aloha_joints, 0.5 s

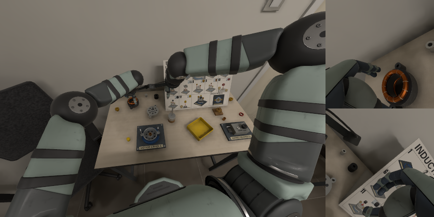R joints 145 22 46 112 58 -3 4, 523 -165 175, 1 0 -100, 97 -24 1, 32, tips 13 17 104, 20 62 105, 5 61 105, -8 34 56. L joints 111 -11 51 54 66 -4 -1, 639 32 71, -1 2 -100, -92 -39 0, 81, tips 13 10 103, 20 -89 104, 5 -90 105, -8 -34 56. Torso joints 633. Base. Head -16 51. Camera 128 -23 561, 61 -18 -78, -28 -96 0
[1.941, -0.184, 0.895, 0.942, 1.159, -0.077, -0.026, 1.00, 0.013, 0.010, 0.103, 0.020, -0.089, 0.104, 0.005, -0.090, 0.105, -0.008, -0.034, 0.056, 2.539, 0.392, 0.800, 1.947, 1.017, -0.048, 0.070, 0.39, 0.013, 0.017, 0.104, 0.020, 0.062, 0.105, 0.005, 0.061, 0.105, -0.008, 0.034, 0.056, 0.633, 0.000, 0.000, 0.000, -0.282, 0.885]

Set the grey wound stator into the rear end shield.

[1.903, -0.237, 0.858, 0.815, 1.161, -0.116, -0.048, 1.00, 0.013, 0.010, 0.103, 0.020, -0.089, 0.104, 0.005, -0.089, 0.105, -0.008, -0.034, 0.055, 2.539, 0.392, 0.801, 1.947, 1.016, -0.049, 0.070, 0.40, 0.013, 0.017, 0.105, 0.020, 0.062, 0.105, 0.005, 0.061, 0.105, -0.009, 0.034, 0.056, 0.633, 0.000, 0.000, 0.000, -0.282, 0.885]
